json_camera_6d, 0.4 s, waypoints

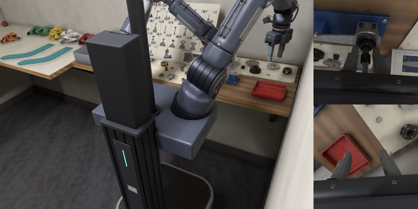R 536 -218 1112, 9 81 58, 89 -33 32, 53. L 306 -194 1233, 34 42 84, -85 -25 47, 26. Base. Camera 1501, -9 -81 -58
{"right": {"position": [0.536, -0.218, 1.112], "rotation": [-0.446, -0.491, 0.748, 0.890, -0.328, 0.315], "gripper": 0.053}, "left": {"position": [0.306, -0.194, 1.233], "rotation": [-0.404, 0.872, -0.275, -0.849, -0.246, 0.468], "gripper": 0.026}, "base": [0.000, 0.000, 0.000]}

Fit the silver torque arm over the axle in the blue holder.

{"right": {"position": [0.536, -0.218, 1.112], "rotation": [-0.446, -0.491, 0.748, 0.890, -0.329, 0.315], "gripper": 0.053}, "left": {"position": [0.306, -0.193, 1.234], "rotation": [-0.404, 0.872, -0.276, -0.849, -0.245, 0.468], "gripper": 0.041}, "base": [0.000, 0.000, 0.000]}
